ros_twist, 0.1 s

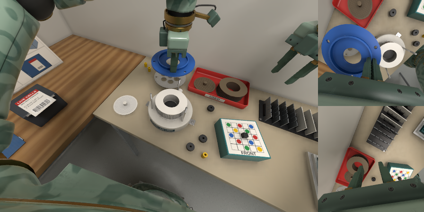R 585 -257 167, 1 1 -100, -84 -54 -1, 42. L 526 72 160, 1 0 -100, -97 -23 -1, 3. Base. Head 17 56. Camera 206 21 406, 54 17 -83, 30 -95 0

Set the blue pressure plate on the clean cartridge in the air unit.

right_twist: {linear: {x: 0.000, y: 0.000, z: 0.000}, angular: {x: 0.00, y: 0.00, z: 0.00}}
right_gripper: {position: 0.042}
left_twist: {linear: {x: -0.222, y: -0.049, z: 0.010}, angular: {x: 0.00, y: 0.00, z: 0.00}}
left_gripper: {position: 0.000}
cmd_vel: {linear: {x: 0.000, y: 0.000}, angular: {z: 0.00}}
head: {pan: 0.00, tilt: 0.00}
